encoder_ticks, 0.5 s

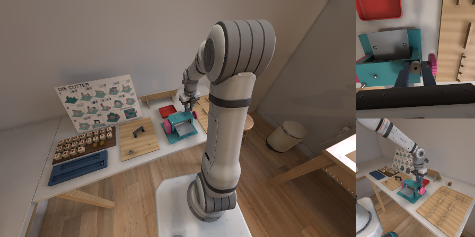R joints 4 17 114 0 50 162, 515 -34 136, 0 0 -100, 24 -97 0, 23. Torso joints 428. Base. Camera 0 135 657, 65 -13 -75, -19 -98 0
2095,2237,3343,2045,2613,3896,23,428,0,0,2048

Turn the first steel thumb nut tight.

2094,2239,3340,2046,2616,3862,38,428,0,0,2048
